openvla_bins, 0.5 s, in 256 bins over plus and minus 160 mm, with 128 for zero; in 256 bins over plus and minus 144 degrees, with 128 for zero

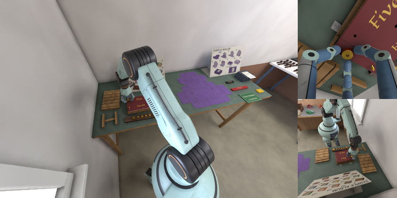R -182 4 867, 0 65 76, 34 71 -61, 32, tips 0 -24 146, 20 12 146, -21 12 147. Base. Head -43 50. Camera 731, 0 -65 -76

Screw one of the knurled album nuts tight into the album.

128 128 128 128 127 127 39 128 132 128 125 126 128 132 126 128 128 128 128 128 128
